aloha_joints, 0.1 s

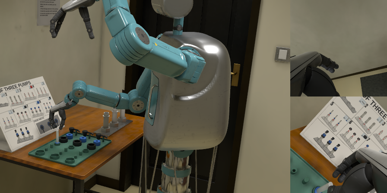R joints 20 12 -7 93 -8 -77 37, 527 -304 100, 0 1 -100, 87 -49 0, 19, tips 15 30 124, 21 64 126, 4 64 125. L joints 114 44 -55 106 83 -114 56, 433 224 605, 0 0 -100, -100 0 0, 96, tips 15 12 123, 21 -106 124, 4 -106 125. Torso joints 370. Base. Camera 357 1535 761, -13 -96 -26, -99 11 7
[1.988, 0.776, -0.968, 1.846, 1.452, -1.993, 0.978, 1.00, 0.015, 0.012, 0.123, 0.021, -0.106, 0.124, 0.004, -0.106, 0.125, 0.349, 0.204, -0.126, 1.622, -0.143, -1.336, 0.648, 0.20, 0.015, 0.030, 0.124, 0.021, 0.064, 0.126, 0.004, 0.064, 0.125, 0.370, 0.000, 0.000, 0.000]

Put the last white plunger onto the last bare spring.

[1.988, 0.776, -0.968, 1.846, 1.451, -1.993, 0.978, 1.00, 0.015, 0.012, 0.123, 0.021, -0.106, 0.124, 0.004, -0.106, 0.125, 0.347, 0.203, -0.127, 1.612, -0.145, -1.325, 0.651, 0.20, 0.015, 0.030, 0.124, 0.021, 0.064, 0.126, 0.004, 0.064, 0.125, 0.370, 0.000, 0.000, 0.000]
